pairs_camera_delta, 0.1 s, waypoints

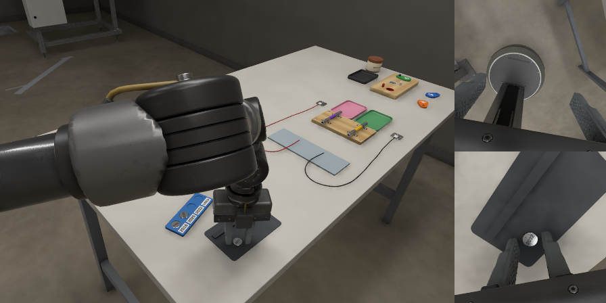R 23 184 707, -5 81 58, 99 -1 10, 30. L -635 -107 544, -5 81 58, 99 -1 10, 110. Camera 581, 5 -81 -58

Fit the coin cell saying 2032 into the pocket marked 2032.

R: position x=+0 y=+5 z=+6 grip=-3 | L: position x=-1 y=+0 z=+1
